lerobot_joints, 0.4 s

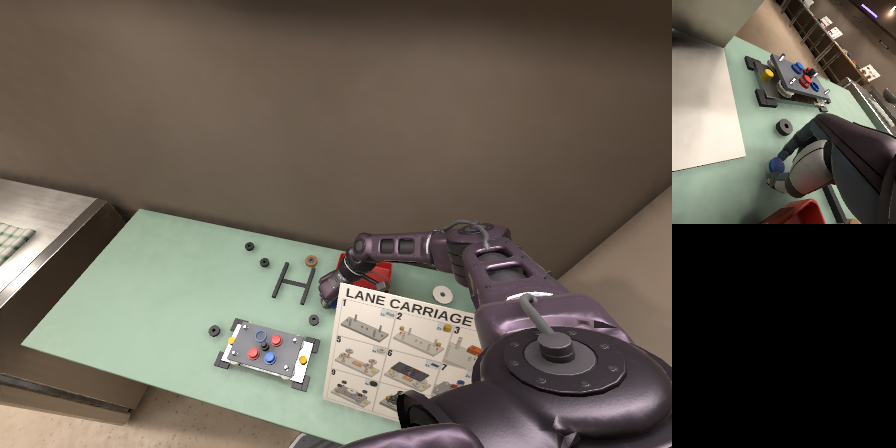R joints 43 41 -87 63 119 -43 -98, 414 -174 19, 0 1 -100, -1 100 1, 8, tips 13 25 105, 13 55 106, 5 36 62, -8 34 55, -18 33 50. Torso joints 863. Base. Camera 119 -36 758, 56 -27 -78, -44 -90 0
{"j1.pos": 43.5, "j2.pos": 40.8, "j3.pos": -87.0, "j4.pos": 63.0, "j5.pos": 119.0, "j6.pos": -42.7, "j7.pos": -97.8, "grip.pos": 10, "thumb_x.pos": 12.6, "thumb_y.pos": 24.7, "thumb_z.pos": 104.7, "index_x.pos": 12.5, "index_y.pos": 54.5, "index_z.pos": 105.6, "middle_x.pos": 5.3, "middle_y.pos": 36.2, "middle_z.pos": 62.1, "ring_x.pos": -7.9, "ring_y.pos": 33.7, "ring_z.pos": 55.5, "little_x.pos": -17.6, "little_y.pos": 32.6, "little_z.pos": 49.7, "t1.pos": 863.1, "forward.pos": 0.0, "left.pos": 0.0, "turn_left.pos": 0.0}

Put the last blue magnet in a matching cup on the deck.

{"j1.pos": 49.5, "j2.pos": 46.1, "j3.pos": -91.2, "j4.pos": 74.0, "j5.pos": 116.7, "j6.pos": -41.4, "j7.pos": -89.1, "grip.pos": 0, "thumb_x.pos": 13.6, "thumb_y.pos": 35.9, "thumb_z.pos": 100.6, "index_x.pos": 14.6, "index_y.pos": 42.3, "index_z.pos": 101.5, "middle_x.pos": 5.4, "middle_y.pos": 36.3, "middle_z.pos": 58.2, "ring_x.pos": -7.9, "ring_y.pos": 33.7, "ring_z.pos": 52.0, "little_x.pos": -17.6, "little_y.pos": 33.1, "little_z.pos": 47.7, "t1.pos": 864.3, "forward.pos": 0.1, "left.pos": 0.1, "turn_left.pos": 0.0}
